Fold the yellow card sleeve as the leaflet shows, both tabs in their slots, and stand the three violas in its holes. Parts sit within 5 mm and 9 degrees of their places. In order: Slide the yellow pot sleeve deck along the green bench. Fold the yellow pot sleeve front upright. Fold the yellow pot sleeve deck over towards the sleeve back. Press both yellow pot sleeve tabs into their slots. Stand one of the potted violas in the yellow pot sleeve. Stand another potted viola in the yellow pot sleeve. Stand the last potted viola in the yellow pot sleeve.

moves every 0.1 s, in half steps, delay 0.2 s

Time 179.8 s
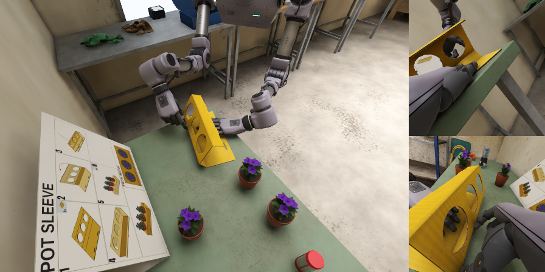C549 R469636388532594509519503402048t516503624i524588625m505543574r489540566l473537559e488613473 L507659385456590501590544495029t555396574i530357597m505347602r480356598l456378585e581632455

L501524504t499500500
R515508505501498497500t502502500 L501528504
R518506508502500495500i500501500 L501530504t501500500
R523504508503500492500i500501499 L501532504t502501500
R525504507504500490500
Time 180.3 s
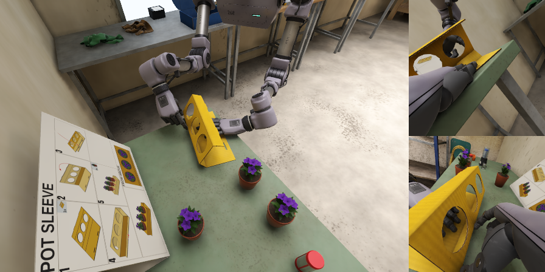C549 R470636388533594509518503402048t516503623i524588626m505543574r489540566l473537559e488613473 L507660385456590501589544495029t555396574i530357596m505346601r480355597l456378585e581632455

R525504507504500488500 Lt499500501r501503504
R523504508504498488500i500501500 Lt502501501
R523506508504498490500 Lr501504504
R523506508503500490500i500501500 Lt499500501i499508509m500508509
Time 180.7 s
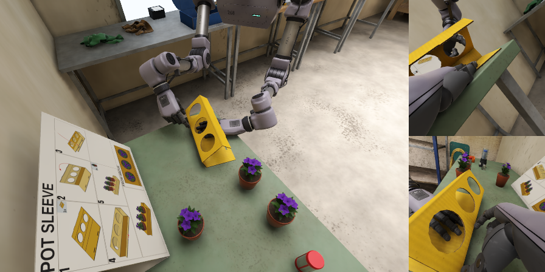C549 R472635389539591511517504402047t515504623i524588625m505543574r489540566l473537559e488613473 L507660385455589502589545495030t555396574i530356596m505346601r480355597l456378585e581632454

R523504508503500490500
hold
hold
hold
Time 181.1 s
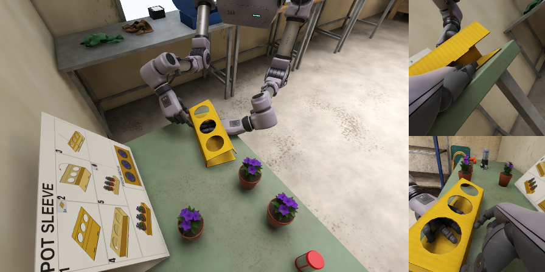C549 R476635390545589513518505402047t515505623i524589625m505543574r489540566l473537559e488614473 L507660385455589502589545495030t556396575i530356596m505346601r480355597l456378585e581632454

R494504500501498497500
R481506497502498495500t504502501 Ll500501501
R472508494501500493500t503502501 Lr501504505
R470510495501500493500i500500501
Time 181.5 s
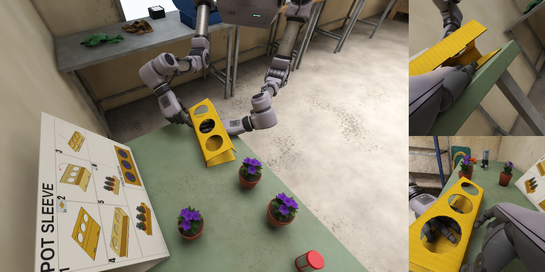C549 R474635389546588513518505402047t515504623i524589625m505543574r489540566l473537559e487613473 L507660385455589502589545495030t555396575i530356596m505346601r480355597l456378585e581632454

R470510495501500493500
R472510494504502494500i500499500
R481504497514502499500t501501500 Lt500500499
R496500500526504500500t498499500 L501526504r501505505
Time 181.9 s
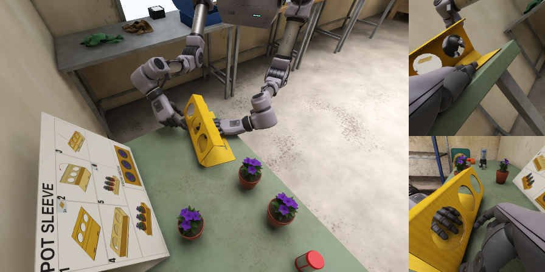C549 R468637388551585515519506402046t517506624i524589625m505543574r489540566l473537559e479610472 L507660385456590502589545495030t555396575i530356596m505346601r480355597l456378585e581632454

R500498500533504502500t497498500 L495500504i498509509m500509509
R501500502533504502500t497498499 L491470504t499499501
R501498502535504501500 L488448503t500500501
R501498502535504501500 L499442503500498489500i499505505m500505504r500498498l500499500
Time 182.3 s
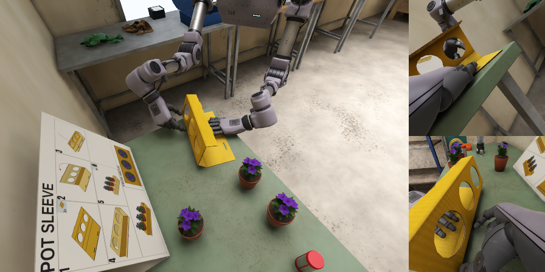C549 R467637388551580530517525405046t516505624i524588625m505543574r489540566l473537559e476603467 L507658385458591502590542496026t555396574i530360600m505349605r480358600l456379586e580632454

R503498501533504502500t500499500 L534460514500492494500t501500500i501494495m500495495r500496496
R505500502531504503500 L565486528501486497500i501492492m500492492
R505502507529502501500 L574502533502486499500i501494494
R503500503522502500500 L563502529500488500500i500497496m500496496l500499499
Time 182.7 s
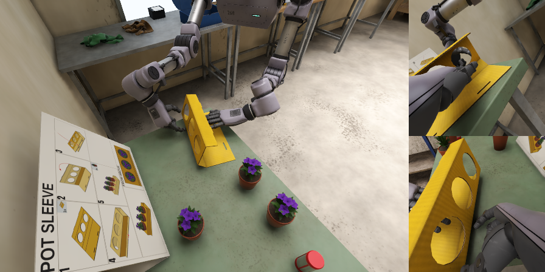C549 R467636389552571548513549414047t515504623i524588625m505543574r489540566l473537559e475591459 L511648387462593500593538500024t556396575i530362603m505353608r480357599l456378585e578632456

R499498503516502502500e490414474 L555500523500488500500t501500500
Re495446487 L555504523500488500500l500499498
R501502504503500501500 L550512523500490500500
R501502504e499490496 L532522515t498499500
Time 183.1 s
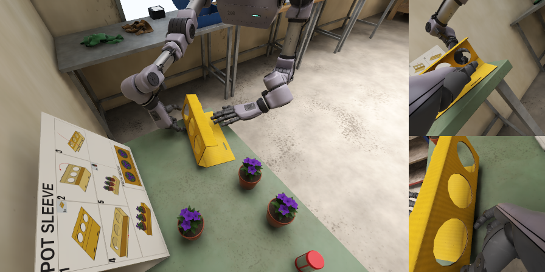C549 R468635390553563557512562422047t515504624i524588625m505543574r489540566l473537559e472573452 L525648393462592496592538509028t557396574i530360601m505347602r480356598l456377585e593636465

Re499488496 L510528504500498500500t499500500l500499499
R498500501502502499500 L499530498
L497530499l500499499
L500528500l500499498
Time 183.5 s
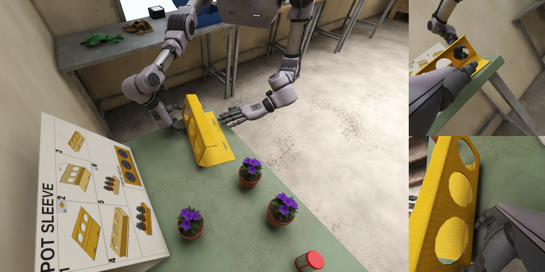C549 R468635391553562558512562422047t515504624i524588625m505543574r489540566l473537559e472569452 L530653396462592495592538513028t555396574i530360601m505347602r480356598l456378586e602637470

R500500500501500502500 L500524500
Re502512499 L500522500
L500520500l500499499
L503516501501500497500i500499498
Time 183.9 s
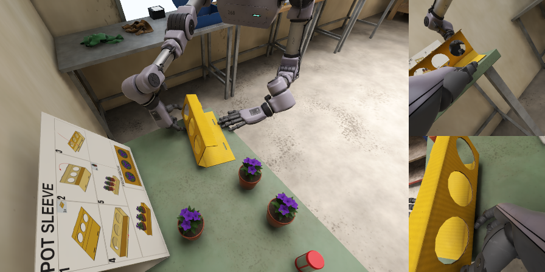C549 R468635391553562558511563423047t515504624i524588625m505543574r489540566l473537559e472569452 L530658396462592495591539513029t556396574i530358599m505346601r480356598l456379586e602637471

Li500500499l500498498
Li500503503l500498498
Li500500499m500503504
R500500500499498498500e502518506 Li500501499m500504504
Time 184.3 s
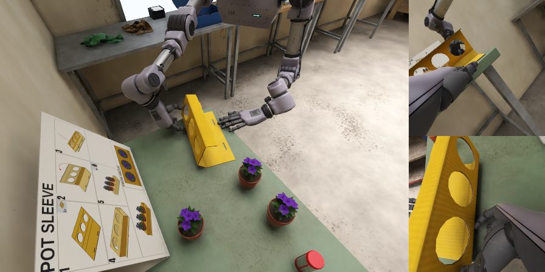C549 R468635391553562558511563423047t515504624i524588625m505543574r489540566l473537559e472569452 L530659396460592494591540512031t556396574i530356596m505344599r480355596l456377585e603637472

R502500495493496499500e508554514 Li500501499
R505500496487498499500 Li500501499m500504505r500502502
R508498499487506499500 Li500503501m500505506
R510500504488512498500 Li500500497
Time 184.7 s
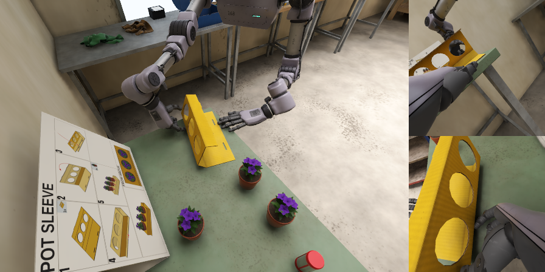C549 R468635390552564556512560421047t515504624i524588625m505543574r489540566l473537559e473575453 L530659396460592494591540512031t556396574i530356596m505344599r480354596l456377585e603637472

R513498506490518497500 L501508502i500501498m500506507r500502503
R514500507492522497500t501501500 Li500498495m500507508
R514502509492524497500t501502500 Li500498498m500508509
R513500510492524497500 Li500498500
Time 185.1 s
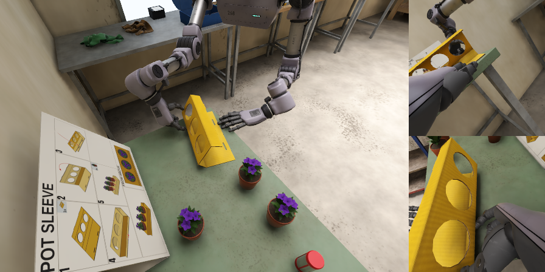C549 R470635390558568545504553415049t514502624i524588625m505543574r489540566l473537559e477593460 L530659396460592494591540512031t556396574i530356594m505344599r480354596l456377585e603637472

R514500509490524496500 Li500502505m500509510r500503503
R514502509489522494500t502502500 Lm500509510
R512504508491516495500 Lm500510510
R509504505494512496500 Lm500510510
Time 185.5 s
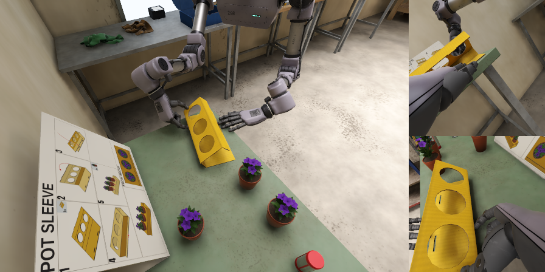C549 R473634391566569529490546412048t514503623i524588625m505543574r489540566l473537559e482606467 L530659396460591494591540512031t556396574i531355594m505345599r480355597l456377585e603637472

Li500501502m500510510
hold
R504502500t500502501 Lm500510510
Li500500499m500510511
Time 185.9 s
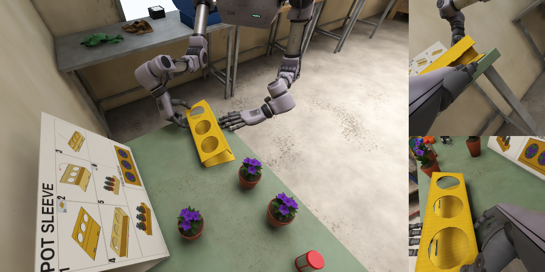C549 R474634392569568522485544411047t516504623i524588625m505543574r489540566l473537559e484611471 L530659396460591494591541512030t556396574i530356596m505346600r480355598l456377585e603637472

R505504502498502501500 Li500501500
R506504504496506500500 Li500500499
R509504507492510497500t500502500 Li500501502m500511511
R509506507490510496500 Li500501502m500511511
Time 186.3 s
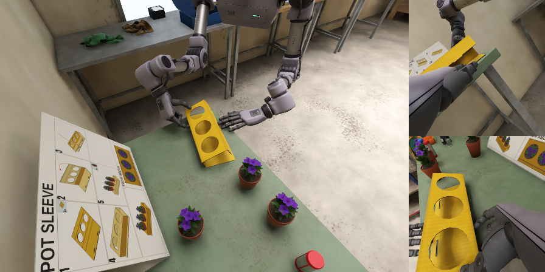C549 R475634392570569521484543411047t515504624i524588625m505543574r489540566l473537559e484611471 L530659395460591494590541512030t556396574i530356596m505345601r480356598l456377585e603637472

R509506507488510496500 Li500501501
R509506507490510496500 Li500499499m500511511
R509506505492508497500 Li500500499
Li500501501
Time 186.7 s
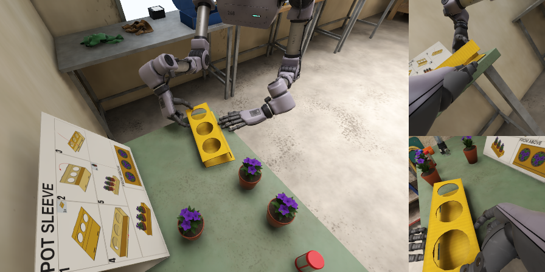C549 R476635393573568511479537409047t516504624i524589625m505543574r489540566l473537559e487616476 L530659395460591494590541512030t556396574i530357597m505346601r480356598l456377585e603637472

Rt499501499 Lm500512512
hold
hold
Lr500501501
R503504501t498501500
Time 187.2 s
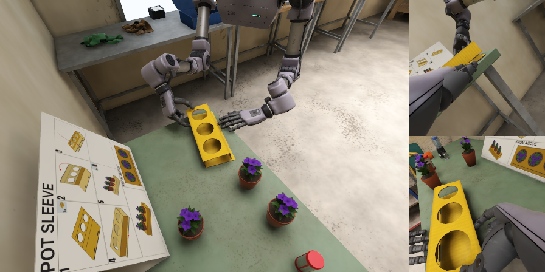C549 R477635393574567507477535409047t516504623i524589625m505543574r489540566l473537559e488618478 L530659395459591494590541512030t556396574i530357597m505346601r480356598l456377585e603637472

R504506500
hold
R505506502
Lm500513512
Lr500500501
